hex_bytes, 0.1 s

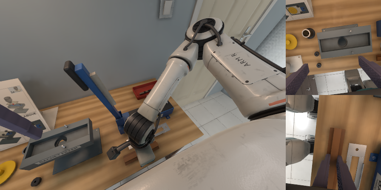R -10 492 104, 0 100 0, -40 0 92, 17. L -338 247 66, 0 100 0, 91 0 41, 128. Base. Head -24 47. Camera 518, 0 73 68, 100 0 0

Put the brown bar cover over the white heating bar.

7FD80C6F9800800800EA0800800800800800800000800800800800800
